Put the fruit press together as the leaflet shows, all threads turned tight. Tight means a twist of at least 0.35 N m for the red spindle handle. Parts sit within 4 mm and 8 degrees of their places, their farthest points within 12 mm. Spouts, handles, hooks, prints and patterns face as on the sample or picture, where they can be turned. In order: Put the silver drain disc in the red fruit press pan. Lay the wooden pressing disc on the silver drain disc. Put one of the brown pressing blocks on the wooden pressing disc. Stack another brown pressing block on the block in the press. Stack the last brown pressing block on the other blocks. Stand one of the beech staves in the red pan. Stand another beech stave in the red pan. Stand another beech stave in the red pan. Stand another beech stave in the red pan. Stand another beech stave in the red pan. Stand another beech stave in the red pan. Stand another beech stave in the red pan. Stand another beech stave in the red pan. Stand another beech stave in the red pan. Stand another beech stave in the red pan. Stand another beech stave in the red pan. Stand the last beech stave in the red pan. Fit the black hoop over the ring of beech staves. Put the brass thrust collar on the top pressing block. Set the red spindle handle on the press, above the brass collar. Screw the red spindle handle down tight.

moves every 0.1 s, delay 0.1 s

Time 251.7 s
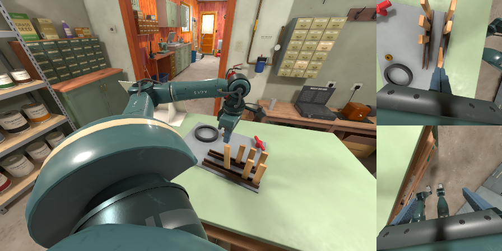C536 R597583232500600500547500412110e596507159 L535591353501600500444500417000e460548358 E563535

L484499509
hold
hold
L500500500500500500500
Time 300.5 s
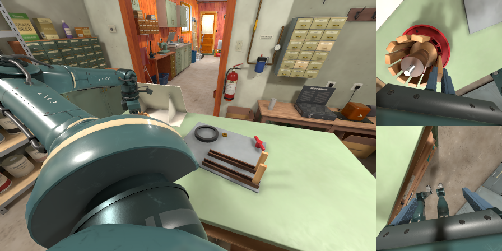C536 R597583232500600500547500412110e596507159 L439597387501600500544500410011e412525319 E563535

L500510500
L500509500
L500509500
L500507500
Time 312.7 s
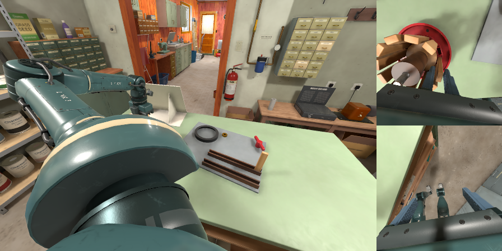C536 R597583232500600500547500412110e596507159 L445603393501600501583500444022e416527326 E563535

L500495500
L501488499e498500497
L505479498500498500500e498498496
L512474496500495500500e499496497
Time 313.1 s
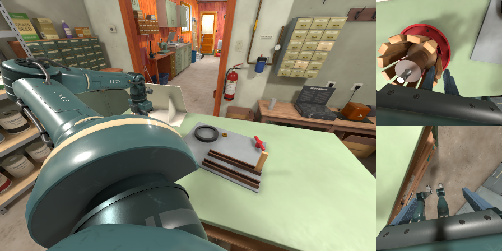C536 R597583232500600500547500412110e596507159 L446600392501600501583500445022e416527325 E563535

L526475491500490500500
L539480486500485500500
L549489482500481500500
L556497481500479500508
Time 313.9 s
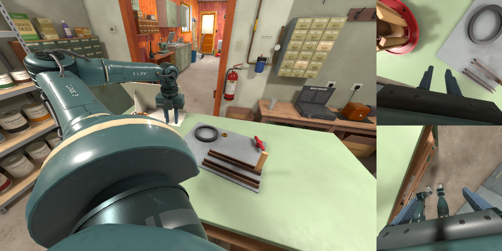C536 R597583232500600500547500412110e595507159 L485589378501600500600499492030e423524333 E563535

L558500480500479500500e530522531
L557501480500479500500e534528531
L558501479500478500500e541536531
L559500479500478499500
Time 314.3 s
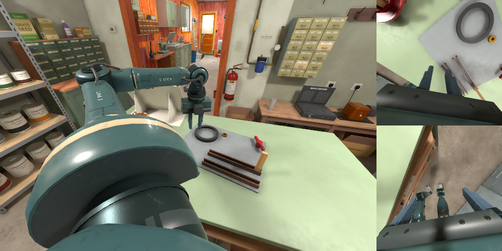C536 R597583232500600500547500412110e596507159 L511589369501600500597499524030e436535347 E563535

L558501480500478499500
L558500480500479500500
L558500480500479500500e565531511
L558501479500479500500e561514506
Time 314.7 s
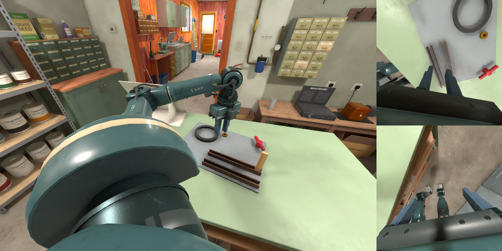C536 R597583232500600500547500412110e596507159 L537589360501600500584500554030e460553357 E563535

L558501479500479499500e559502502
L557501480500479499500e554493499
L554506480500479500500
L549512482500480500500
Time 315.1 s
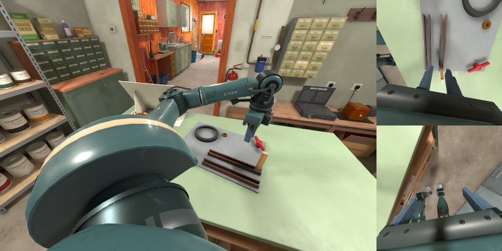C536 R597583232500600500547500412110e596507159 L562590351501600499563500578030e487556359 E563535

L537519487500484499500
L523522492500489499500
L511519496
L503512499500499499500
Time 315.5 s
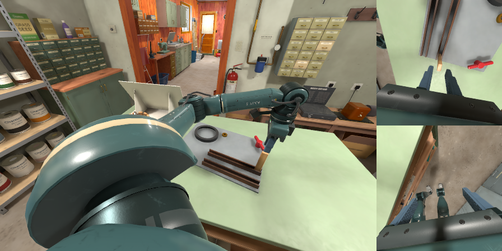C536 R597583232500600500547500412110e595507159 L577598346500600499545501589030e503559355 E563535

hold
L499501501500500500500
L500500501
hold
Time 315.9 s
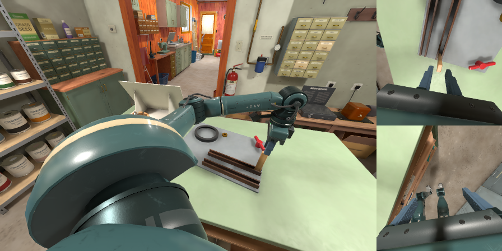C536 R597583232500600500547500412110e596507159 L577600346501600499544500590030e503560354 E563535

hold
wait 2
L500502500500501500489
L500505500500502500500
L500510500500503500500
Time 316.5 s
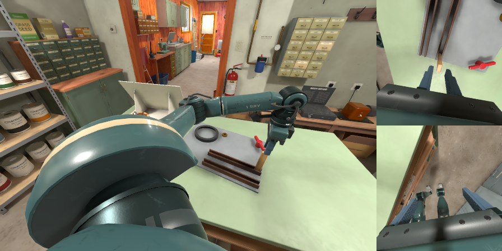C536 R597583232500600500547500412110e595507159 L577600346501600499545500589024e503560354 E563535

L501515500500503500500
L501517500500502500500
L500516500500502500500
L500512500
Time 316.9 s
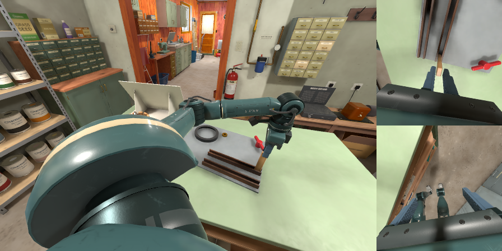C536 R597583232500600500547500412110e595507159 L577606346501600499548500588019e503562354 E563535

L500508500
L500504500
hold
hold
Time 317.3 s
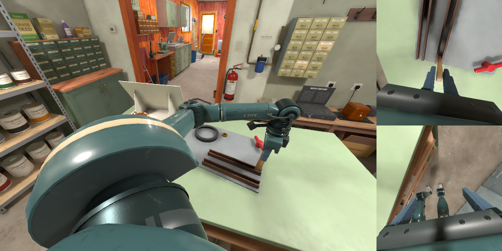C536 R597583232500600500547500412110e595507159 L577610346501600499549500587019e502564354 E563535

L500500500500500500481
hold
hold
hold
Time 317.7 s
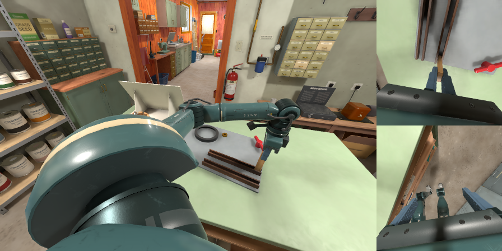C536 R597583232500600500547500412110e595507159 L577610346501600499549500587011e502564354 E563535

hold
hold
L500494500
L500487500
L499478501
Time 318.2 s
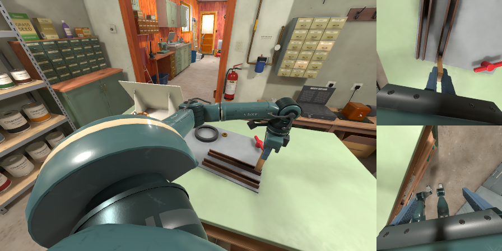C536 R597583232500600500547500412110e595507159 L577608346501600499549500587011e502563354 E563535

L495472502500501500500
L484474506500504500500
L471480513500508500500
L457489518499511500500
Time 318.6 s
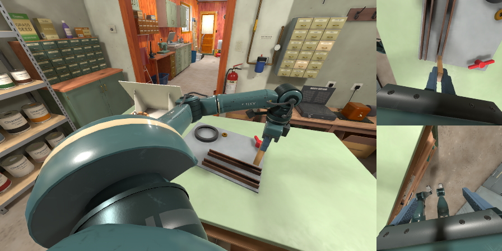C536 R597583232500600500547500412110e595507159 L572597348501600500553500585011e500559356 E563535

L447495522499514500500
L443497524500515500500
L442497524500515501500
L442497523500516501500
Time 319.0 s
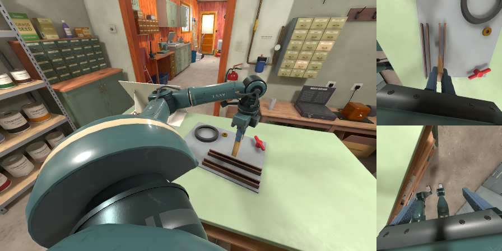C536 R597583232500600500547500412110e596507159 L549595358502600499570499572011e477555359 E563535

L443497523500516500500
L443497524500515500500
L443497524500515501500
L443497524500515501500
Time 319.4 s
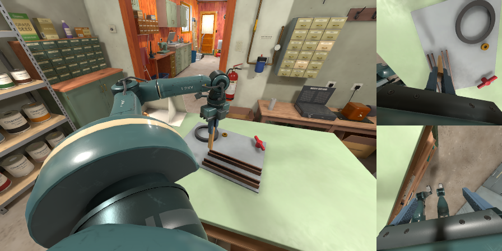C536 R597583232500600500547500412110e596507159 L523593369502600500585499553011e451547355 E563535

L443497524500515500500
L442497524500516500500e462480474
L442497524500516500500
L443497524500515500500
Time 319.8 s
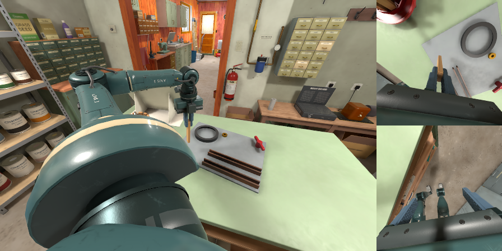C536 R597583232500600500547500412110e596507159 L497592379501600500595499531011e432536344 E563535

L443497524500515501500
L442497524500516501500
L443497524500516500500e485496483
L446499523501514500500e489499487
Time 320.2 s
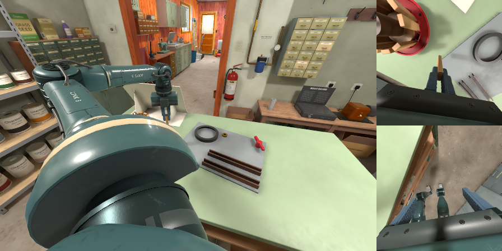C536 R597583232500600500547500412110e596507159 L471591390501600500600499509010e422530334 E563535

L449502521501512500500e493500492
L459506517500508501500e496501495
L471510513500504501500e499502499
L484509507e500503501
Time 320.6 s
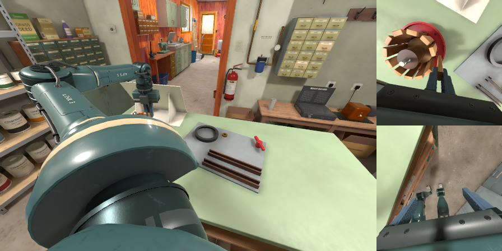C536 R597583232500600500547500412110e596507159 L453592398501600500600499494010e419530330 E563535

L493506503
L498503501
hold
hold
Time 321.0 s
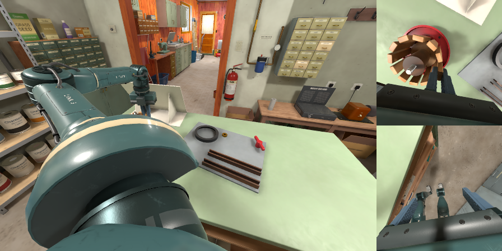C536 R597583232500600500547500412110e596507159 L448595400501600500600500493010e419531331 E563535

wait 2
L503500500
L506500500
L509500499
L511500499
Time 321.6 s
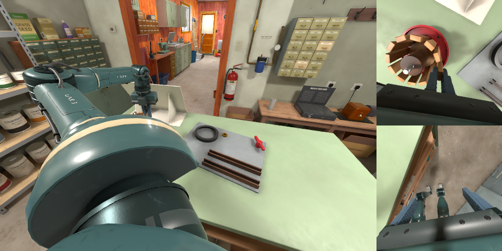C536 R597583232500600500547500412110e596507159 L450595400501600500600499493010e419531331 E563535

L510499499
L507499499
L503500500
hold
